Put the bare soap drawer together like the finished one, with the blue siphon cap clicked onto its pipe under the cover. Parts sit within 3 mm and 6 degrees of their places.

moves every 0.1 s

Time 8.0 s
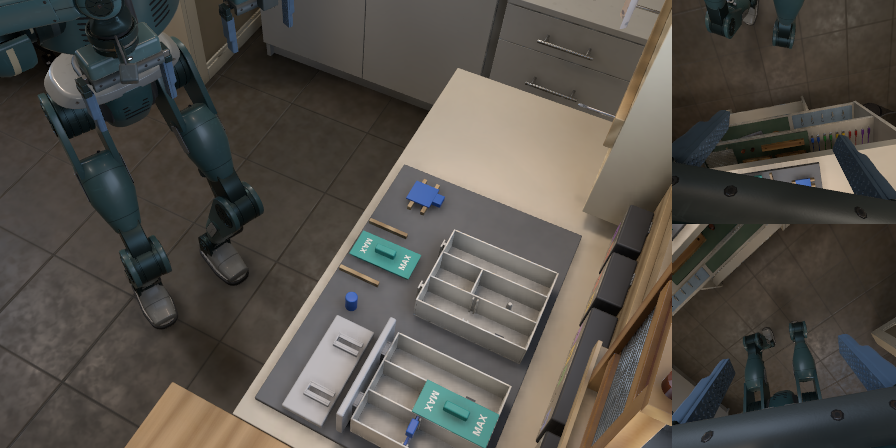C554 R422693446500600499419500441110e349650437 L465708510500600501580500559110e510665569

hold
B503500501
B511499504
B523498507
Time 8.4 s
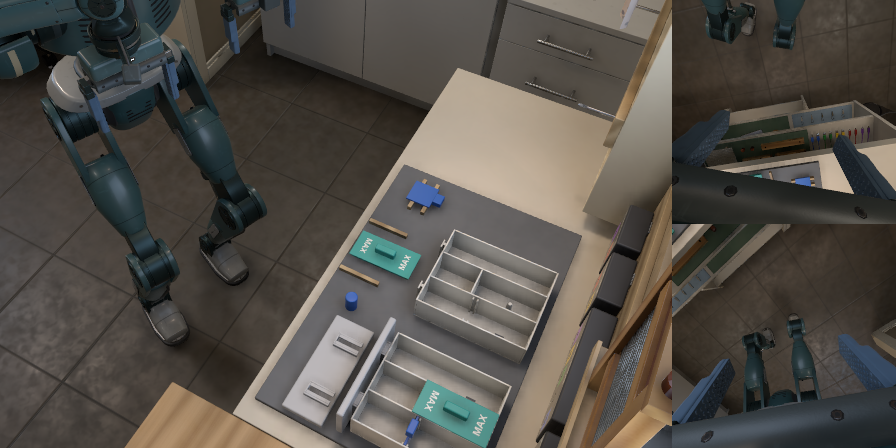C554 R424693444500600499420500441110e350650435 L467708508500600500580500560110e511665568

B535498510
B545498514
B553497517
B559497519
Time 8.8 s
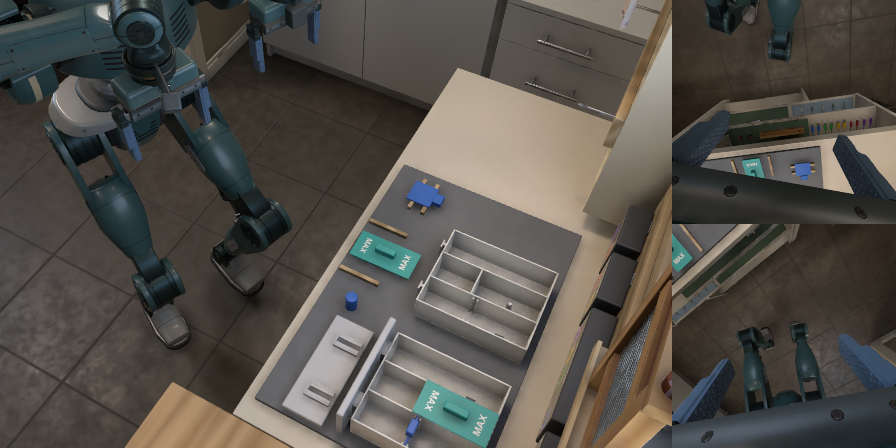C554 R440693429500600499422499437110e364650419 L480708495500600500577500563110e520665558

B564496520
B567496520
B567496521
B566497521
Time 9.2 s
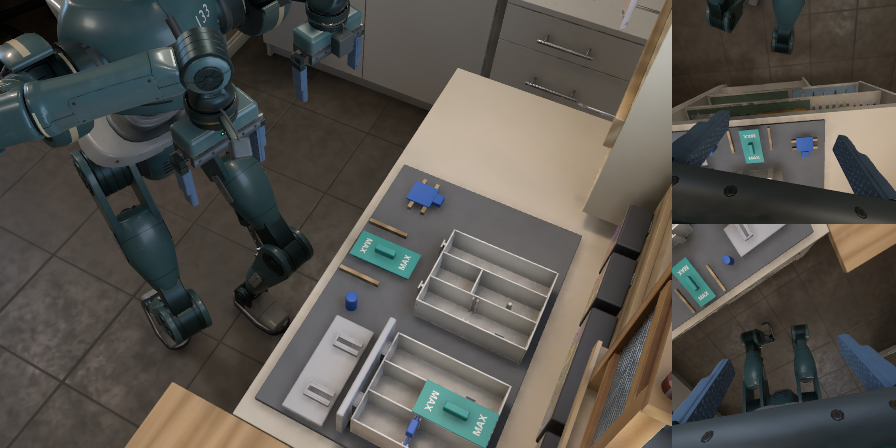C554 R463693409500600500426500433110e388650395 L498708477500600501573500568110e534665543

B563497520
B557497517
B549497515
B540498513
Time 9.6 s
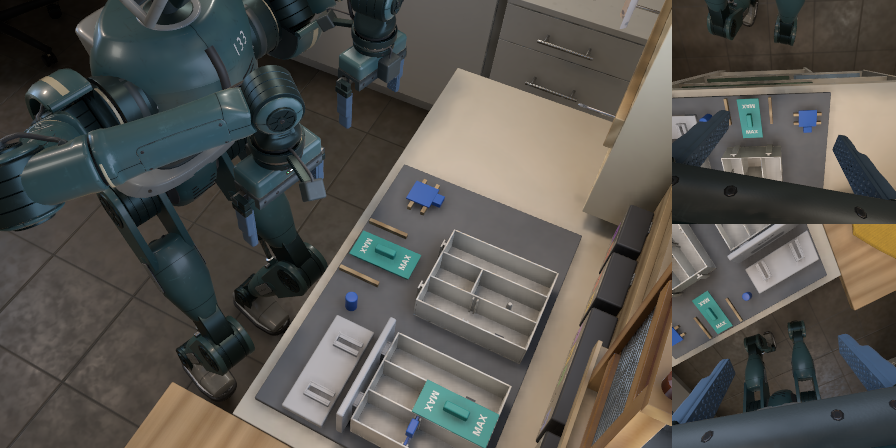C554 R483693393500600500430500429110e410650374 L515708463500600501570500572110e548665530

B530499510
B519499506
hold
hold
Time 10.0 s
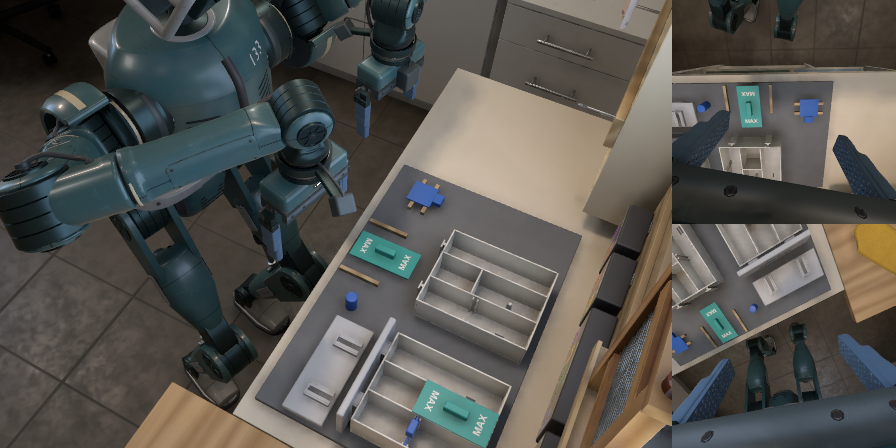C554 R489693389500600500431500428110e418650367 L520708459499600501569500573110e553665526

hold
hold
hold
hold
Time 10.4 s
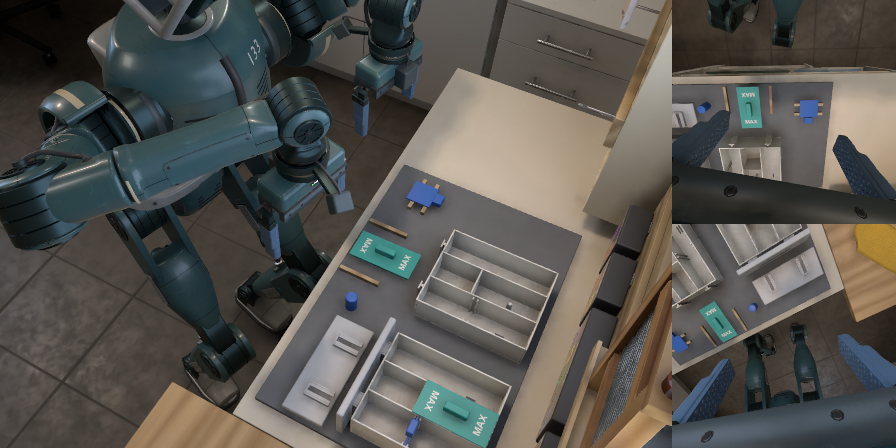C554 R488693389500600499431500428110e418650368 L520708460500600501569500573110e553665526

hold
R495500497 L499505494500495500460
R488500492 L497511487500488500460
R479500486 L494519479500480500460
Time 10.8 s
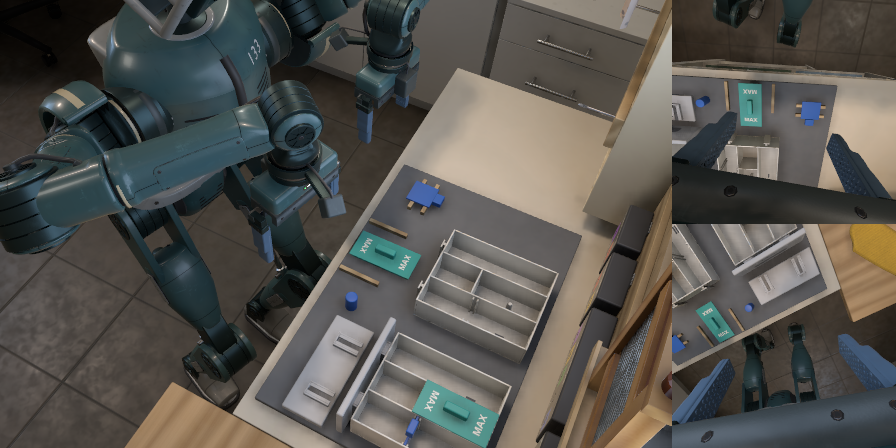C554 R485693387500600499431499428110e415651367 L519711456500600501560500580091e554665523

R472500482 L493525473500474500460
R469500481 L492528468500471500460e500494466
R470500481 L492529466499469500466e498494464
R476500485 L492531466499468500500e497497463
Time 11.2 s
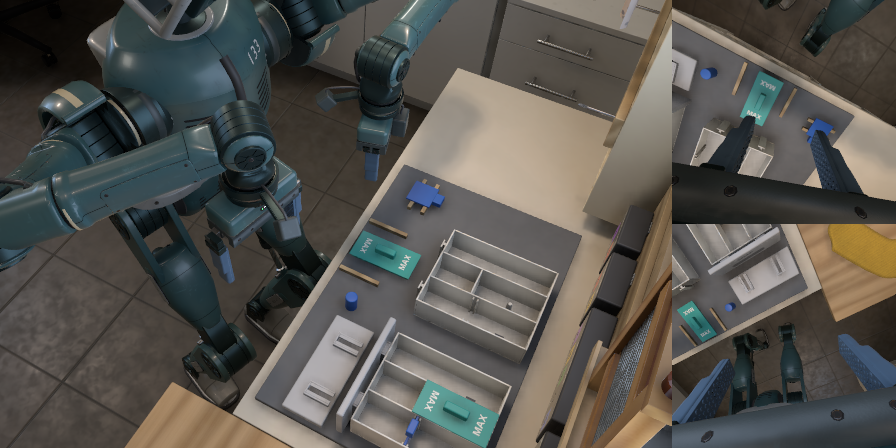C554 R472693379500600500431500428110e403655363 L515724443500600501520500598055e554663509

R484500490 L492531466499468500500
R492500495 L492530466499468500500
L492530466500468500500
L492531466500468500500
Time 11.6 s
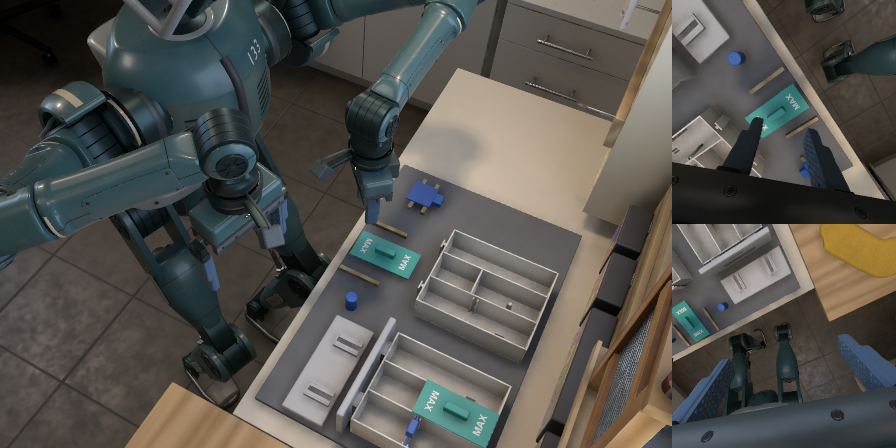C554 R469693378500600500431500428110e398657362 L511737428500600501473499596044e551664492

L492531465499468500500e488506461
L492530466499468500500
L492529466499468499500
L492529467499469499500
